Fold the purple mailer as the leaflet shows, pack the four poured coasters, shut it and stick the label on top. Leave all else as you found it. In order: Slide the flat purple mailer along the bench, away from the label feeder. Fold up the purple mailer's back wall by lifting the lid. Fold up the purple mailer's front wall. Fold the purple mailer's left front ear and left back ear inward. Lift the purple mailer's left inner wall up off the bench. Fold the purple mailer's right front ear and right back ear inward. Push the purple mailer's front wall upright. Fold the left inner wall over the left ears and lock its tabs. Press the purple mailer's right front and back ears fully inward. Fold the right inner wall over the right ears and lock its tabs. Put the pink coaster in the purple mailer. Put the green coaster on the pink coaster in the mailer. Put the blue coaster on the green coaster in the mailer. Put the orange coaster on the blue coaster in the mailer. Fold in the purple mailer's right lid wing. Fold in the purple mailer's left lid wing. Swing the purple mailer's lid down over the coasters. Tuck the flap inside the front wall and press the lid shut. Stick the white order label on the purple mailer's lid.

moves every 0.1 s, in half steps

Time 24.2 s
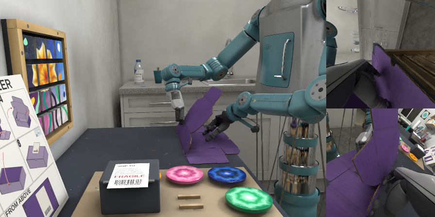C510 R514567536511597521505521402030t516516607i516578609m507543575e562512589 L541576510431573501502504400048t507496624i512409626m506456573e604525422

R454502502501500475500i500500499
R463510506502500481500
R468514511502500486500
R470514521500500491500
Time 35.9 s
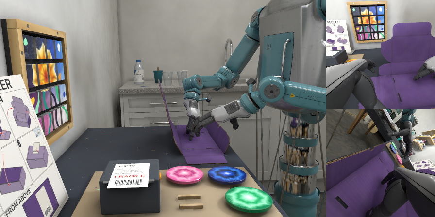C510 R523574515478598500503500400055t514499624i513594625m507543573e578524591 L539557465483579559596500527096t514528614i520373608m504380613e640529422

Li501497499m500489495
Lt501503497
L494516501504500500500t500501499
L487542501512502503500
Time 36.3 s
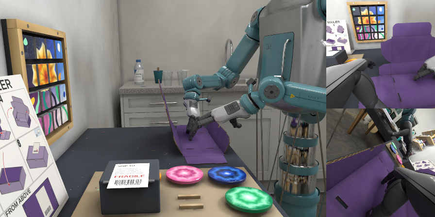C510 R523574515478598500503500400055t514499624i513594625m507543573e578524591 L539558465483578560596500527096t515536607i521370607m504370608e640529422

L476560500518502505500
L464562499520504504500
L452548501515504504500
L443528500510504502500
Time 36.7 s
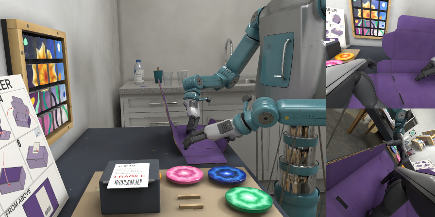C510 R523574515478597500503500400055t514499624i513594625m507543573e578524591 L532569466483569570597500525096t518537606i521370607m504369608e634529419

L447520509505510502500
L454522519501518502500t494499500
L472520524499524503500t493499500
L489518527499528503500t492499501
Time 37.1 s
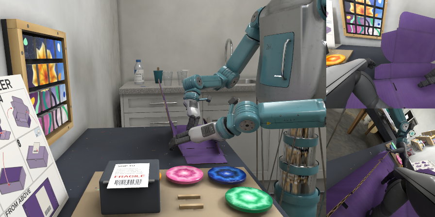C510 R524574515478597499503500400055t514499624i513594625m507543573e578524591 L523570467492567574599498513096t520538605i521370607m504369608e619526415

L499516525500524504500t491498501
Lt490498501
hold
L502516510498500505500t489498501
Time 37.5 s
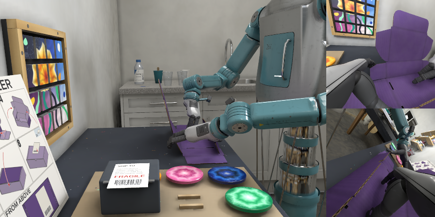C510 R524574515478597499503499400055t514499624i513594625m507543573e579524591 L523570469500567575600497502096t519537606i521370607m504369608e614524414

hold
L507516510t495494506i500507506m500506505
L515514508t496488510i500513510m500511510
L521514508t496490509i500514510m500512510
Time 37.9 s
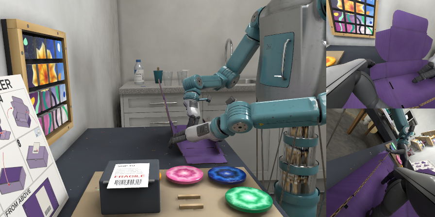C510 R524574515478597499503499400055t514499624i513594625m507543573e578524591 L524570469501567574600497502096t520535608i521376612m504375613e615524413

L523512511t495500500i500504503m500513509
L525514510t494502496i500497497m500513508
L525514510m500513506
L519510509m500513504
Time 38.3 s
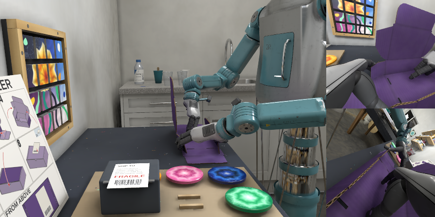C510 R523574515478598500503500400055t514499624i513594625m507543573e578524591 L528571470500567574600498502096t517537606i522377612m504390624e619524412

L508502507t499499501i500501501m500500499
L503502507t501488509i499510505m500503500
L500502509t502476515i499519508m500508501
L499502507t502468516i499525508m500515502
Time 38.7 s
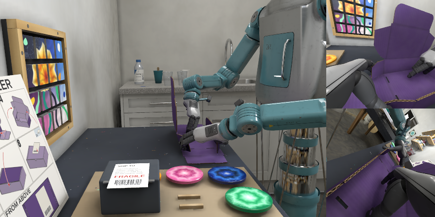C510 R523574515478598500503500400055t514499624i513594625m507543573e578524591 L529571471499567574600500502096t516527614i521386617m504395624e621525412

L499502507t501475510m500515501
L500504513t501475506i500520505m500513501
L499504525t500475503i500522506m500518498
L497504537t499473501i500523507m500515498
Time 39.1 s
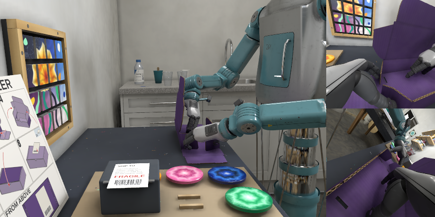C510 R523574515478598500503500400055t514499624i513594625m507543573e578524591 L530571473499567574600500502069t517496625i520408624m504414625e621525414

L496504544t499473501i500520503m500502500
L495506546t501480498i500510499m500493501
L496506548t500497500i501497499m500489502
L497506546t500513500i501487499m500490500
